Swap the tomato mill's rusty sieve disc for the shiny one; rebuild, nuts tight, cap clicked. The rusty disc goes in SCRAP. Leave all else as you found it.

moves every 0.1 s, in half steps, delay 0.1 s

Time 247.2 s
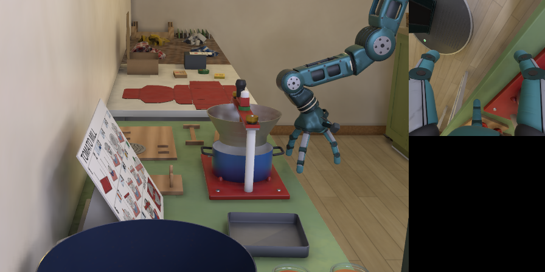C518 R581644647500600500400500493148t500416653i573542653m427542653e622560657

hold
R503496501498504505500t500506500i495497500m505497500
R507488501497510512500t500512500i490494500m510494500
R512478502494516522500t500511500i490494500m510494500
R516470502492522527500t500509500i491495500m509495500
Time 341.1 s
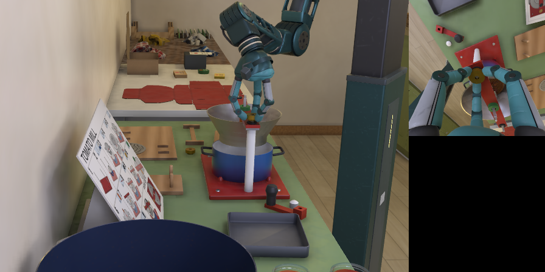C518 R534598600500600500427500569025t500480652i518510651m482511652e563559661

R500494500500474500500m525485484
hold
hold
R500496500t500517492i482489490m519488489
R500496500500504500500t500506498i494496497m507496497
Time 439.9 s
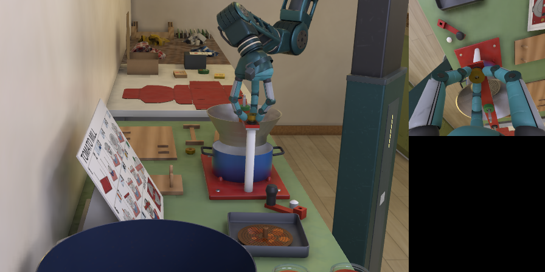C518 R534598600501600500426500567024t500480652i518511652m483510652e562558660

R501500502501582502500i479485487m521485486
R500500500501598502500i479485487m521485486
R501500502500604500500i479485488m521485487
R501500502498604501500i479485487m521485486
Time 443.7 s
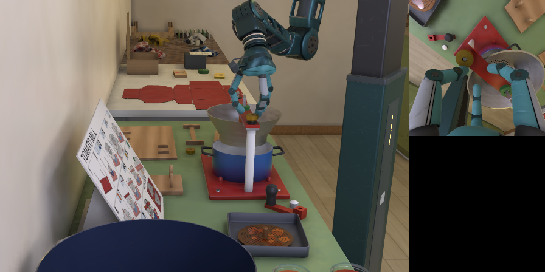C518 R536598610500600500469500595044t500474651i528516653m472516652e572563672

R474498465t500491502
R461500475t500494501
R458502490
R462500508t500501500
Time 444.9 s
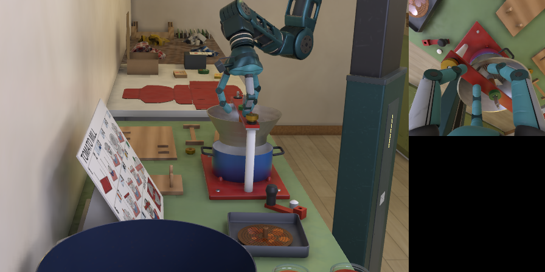C518 R530598613500600500469501595046t500471652i528516653m472516652e571563673

R530500474t500498501
R514502466t500497501
R499500463t500495501
R485500465t500493502
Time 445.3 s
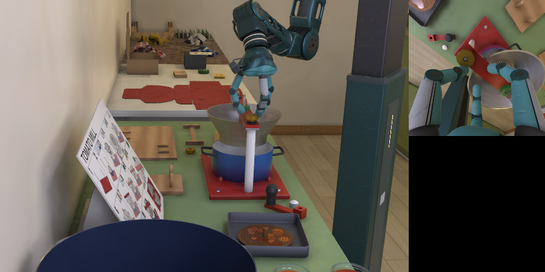C518 R536598609500600500469500595044t500474651i528516653m472516652e572563671

R474498470t500492502
R463500479
R459502491
R461502506t500502500
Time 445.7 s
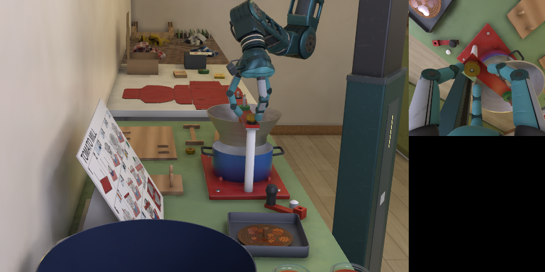C518 R533598603500600500468500595051t500463653i528516653m472516652e568562667

R469498520t500503500
R481498532t500505499
R494498537t500505499
R510502537t500507498
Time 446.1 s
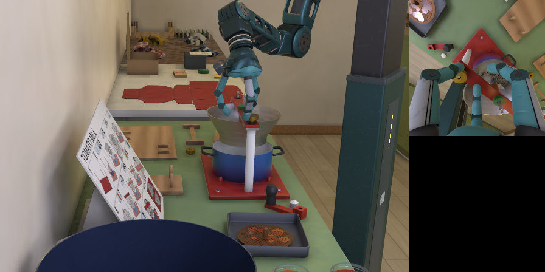C518 R526598606500600499469501595052t500463654i528516653m472516652e566561667

R526502535
R539502525t500504499
R545500509
R542500491t500499500
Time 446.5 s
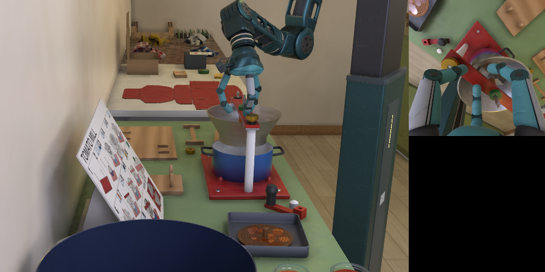C518 R529598613500600500469500595046t500471652i528516653m472516652e570563672

R531500476t500497501
R514502468
R499500463t500495501
R487500464t500494502
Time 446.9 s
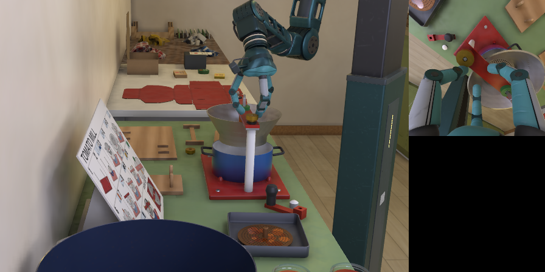C518 R536598609500600500469500595045t500473651i528516653m472516652e572563672

R473498468t500493502
R471500478t500496501
hold
Rt500501500
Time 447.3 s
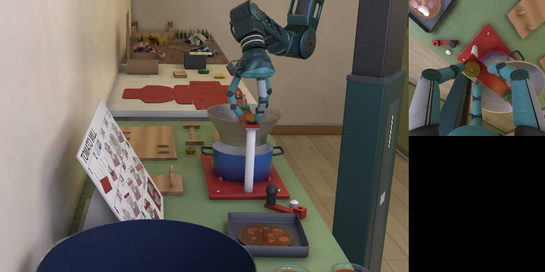C518 R534598603500600500468500595051t500464653i528516653m472516652e569562667

Rt500502499
Rt500503499
Rt500504499
R496500502t500505499
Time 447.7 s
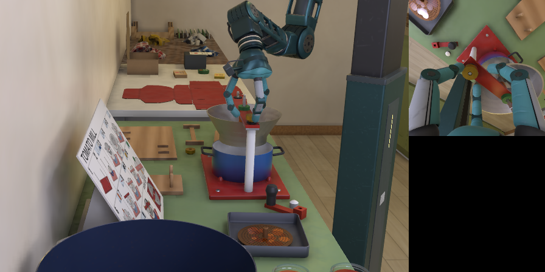C518 R533598603500600500469500595051t500463653i528516653m472516652e568562667

R484500503t500506499
R472498506t500506499
R470498515t500507499
R474500526t500508498
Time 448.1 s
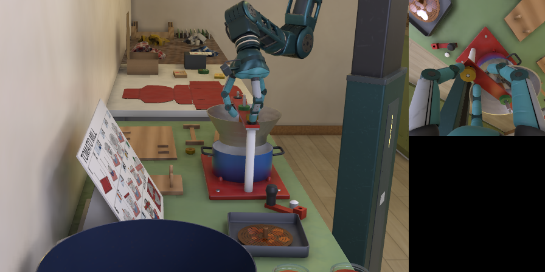C518 R530598603500600500469500595051t500464653i528516653m472516652e567561666

R483502536
R499502542t500509497
R517500540t500507498
R531500530t500503499
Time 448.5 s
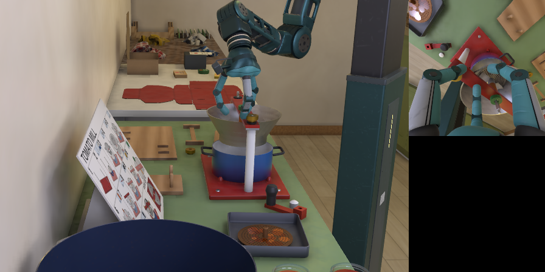C518 R526598609500600500469500595047t500470652i528516653m472516652e567562669

R539500514t500498501
R538500497t500495502
R531500480
R520500472t500496501
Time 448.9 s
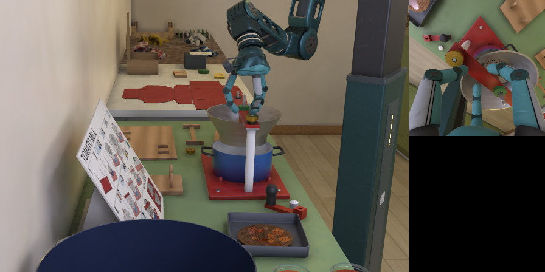C518 R533598613500600500469500595046t500471652i528516653m472516652e572563673

R509500466t500494501
R495500463t500492502
R482500462t500492502
R467500469t500493502
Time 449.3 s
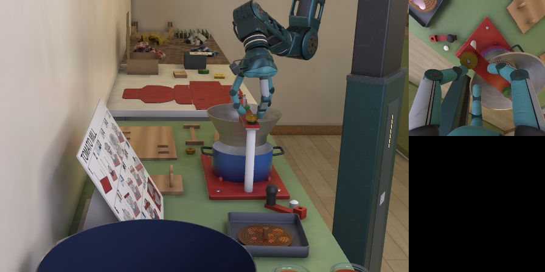C518 R537598608501600500468500595046t500471652i528516653m472516652e571563670

R460502482
R459502500
R468498516t500502499
R477498527t500503499
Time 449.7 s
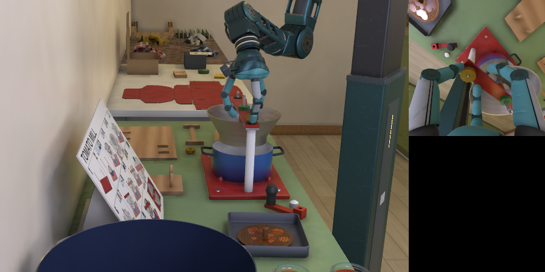C518 R530598603500600500468500595052t500463654i528516653m472516652e567561666

R488498533t500504499
R501500537t500507498
R517502539t500509498
R534502533t500508498
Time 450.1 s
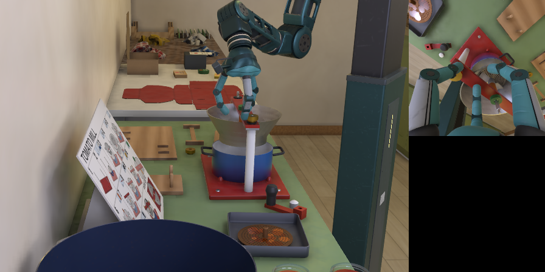C518 R526598609499600499469500595052t500462653i528516653m472516652e566562669

R548500521t500506499
R548498501t500501500
R536500482t500498501
R521502469t500497501
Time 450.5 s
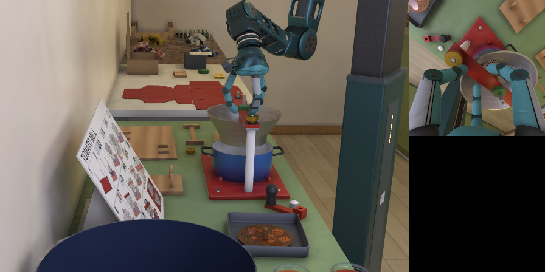C518 R533598613500600500469500595046t500471651i528516653m472516652e572563673

R504502463t500497501
R491500465t500494502
R479500467t500494502
R471500473t500495501
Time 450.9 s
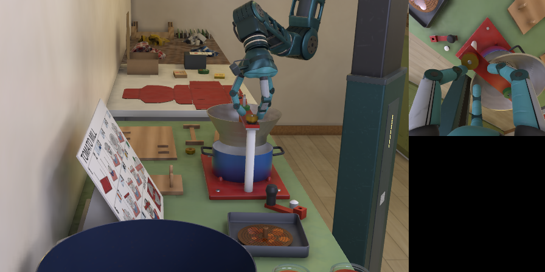C518 R536598607501600500468500595047t500470652i528516653m472516652e571563670

R476502484
hold
Rt500503499
hold
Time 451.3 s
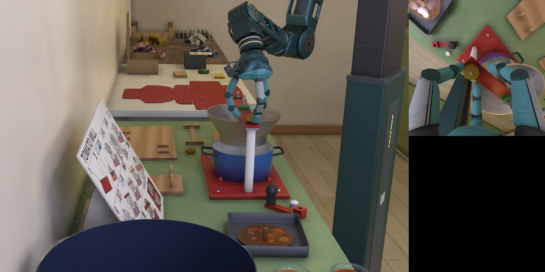C518 R533599603500600500468500595051t500464653i528516653m472516652e568562667

R498498501t500504499
R486498502t500506499
R472498506
R467500514t500507498
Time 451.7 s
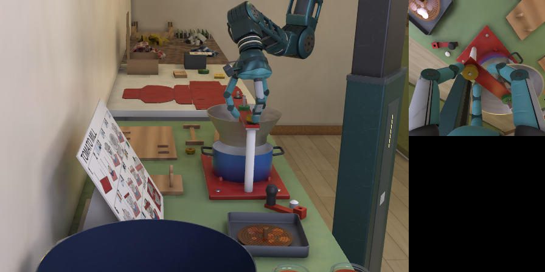C518 R532598603500600500469500595051t500464653i528516653m472516652e568562667

R472500525t500508498
R484500538t500508498
R500500541t500508498
R517502540
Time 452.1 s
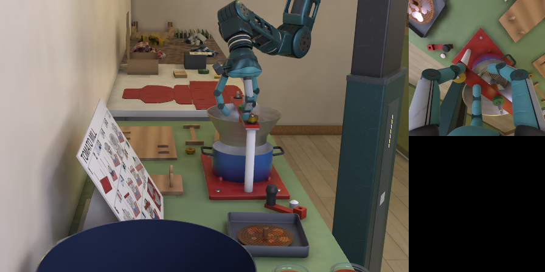C518 R526598607500600500469500595049t500467653i528516653m472516652e566561668

R531500530
R539500514t500499500
R538500497t500496501
R531502482
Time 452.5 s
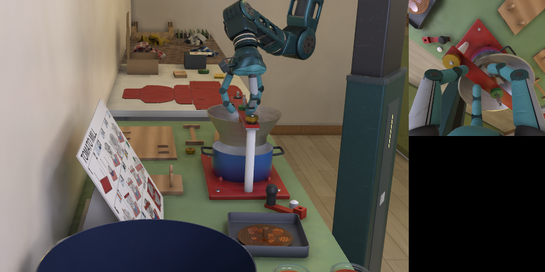C518 R531598613500600500469500595045t500472651i528516653m472516652e571563672

R521500473t500496501
R509500466
R496500460t500493502
R482500462t500492502
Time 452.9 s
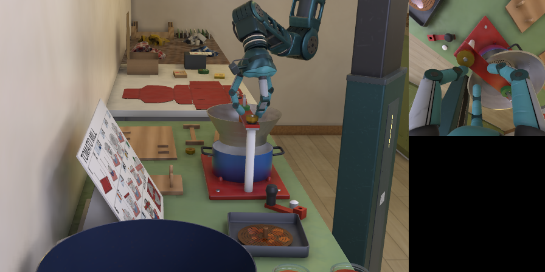C518 R536598609500600500468500595045t500472651i528516653m472516652e572563671

R468498470t500492502
R459500485t500497501
R461500495t500501500
R473500492t500502500
